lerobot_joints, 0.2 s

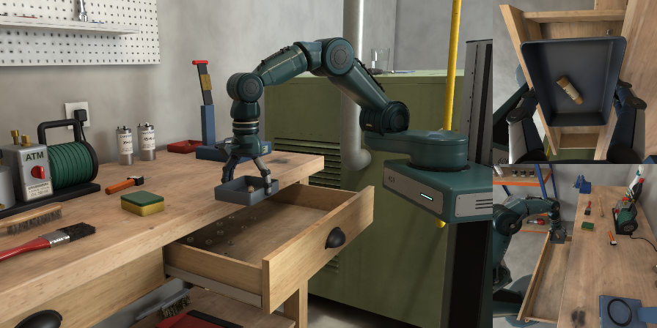R joints 50 -65 40 74 0 67 58, 536 -9 931, 0 0 -100, 72 -69 0, 95, tips 0 -55 123, 10 55 124, -10 55 124. Torso joints 640. Camera 699 931 1203, -17 -96 -22, -98 18 -2
{"j1.pos": 50.3, "j2.pos": -64.7, "j3.pos": 39.6, "j4.pos": 73.9, "j5.pos": -0.1, "j6.pos": 66.5, "j7.pos": 58.2, "grip.pos": 90, "thumb_x.pos": 0.0, "thumb_y.pos": -54.7, "thumb_z.pos": 123.0, "index_x.pos": 9.7, "index_y.pos": 55.0, "index_z.pos": 123.8, "middle_x.pos": -9.7, "middle_y.pos": 55.0, "middle_z.pos": 123.7, "t1.pos": 640.5}

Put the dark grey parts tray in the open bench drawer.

{"j1.pos": 49.9, "j2.pos": -65.4, "j3.pos": 41.9, "j4.pos": 75.2, "j5.pos": -0.1, "j6.pos": 63.0, "j7.pos": 60.3, "grip.pos": 76, "thumb_x.pos": 0.0, "thumb_y.pos": -40.2, "thumb_z.pos": 125.2, "index_x.pos": 9.7, "index_y.pos": 43.6, "index_z.pos": 125.8, "middle_x.pos": -9.7, "middle_y.pos": 43.6, "middle_z.pos": 125.7, "t1.pos": 640.5}
